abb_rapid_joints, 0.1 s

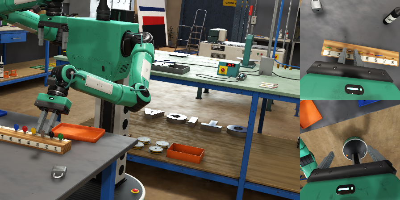R joints 108 14 -80 95 -71 103 -95, 500 28 291, 0 0 -100, 0 -100 0, 110. L joints 59 23 -38 69 29 -80 30, 849 273 56, 57 6 -82, 11 -99 0, 23. Torso joints 580. Camera 1867 1080 499, -89 -38 -24, -41 91 9
T_ROB_R: MoveAbsJ [108.0,14.1,-79.5,95.0,-71.0,102.7,-95.4], vmax, fine, tool0;
T_ROB_R: g_MoveTo 110.0;
T_ROB_L: MoveAbsJ [59.5,22.5,-37.9,68.7,29.2,-79.9,29.5], vmax, fine, tool0;
T_ROB_L: g_MoveTo 23.3;
Set_torso [579.6];

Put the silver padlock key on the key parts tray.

T_ROB_L: MoveAbsJ [59.5,22.4,-37.9,68.4,29.2,-79.6,29.5], vmax, fine, tool0;
